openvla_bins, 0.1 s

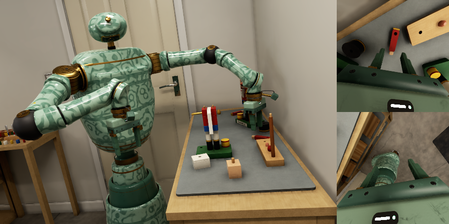R -145 130 923, 15 96 23, -71 27 -65, 81. L 395 62 1134, 16 96 23, -72 27 -64, 44. Base. Camera 1255, -15 -96 -23

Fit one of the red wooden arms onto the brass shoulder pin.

128 128 128 128 128 128 188 128 129 128 129 127 128 103 128 128 128
